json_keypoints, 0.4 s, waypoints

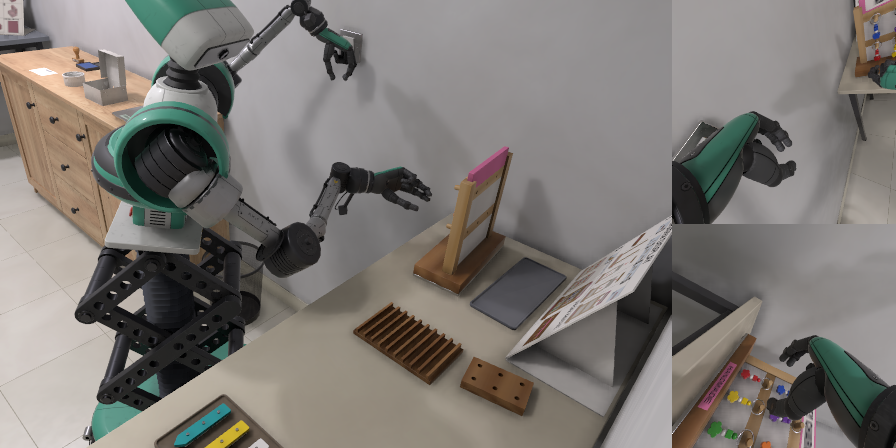R 617 47 113, 75 -64 -19, 66 75 3, 60, tips 15 9 124, 24 84 125, 6 84 125, -10 40 66, -21 39 59. L 445 424 331, 6 -2 -100, -100 5 -6, 21, tips 15 -29 124, 24 -65 125, 7 -65 125, -10 -40 66, -22 -39 59. Base. Camera 192 -1067 738, 16 84 -52, 99 -14 6
{"right": {"points": [527.9, 124.2, 135.0, 591.3, 17.4, 111.3, 643.5, 77.6, 113.9], "thumb": [15.0, 9.3, 124.0], "index": [23.7, 84.3, 125.4], "middle": [6.5, 83.8, 125.0], "ring": [-9.8, 40.3, 65.8], "little": [-21.0, 39.2, 59.4]}, "left": {"points": [437.5, 426.7, 450.6, 424.7, 424.9, 329.5, 465.6, 422.8, 332.2], "thumb": [15.1, -28.9, 124.2], "index": [23.7, -65.0, 125.3], "middle": [6.7, -65.0, 125.1], "ring": [-10.0, -40.4, 66.2], "little": [-21.6, -39.5, 59.2]}, "base": [0.0, 0.0, 0.000]}

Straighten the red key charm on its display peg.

{"done": true}
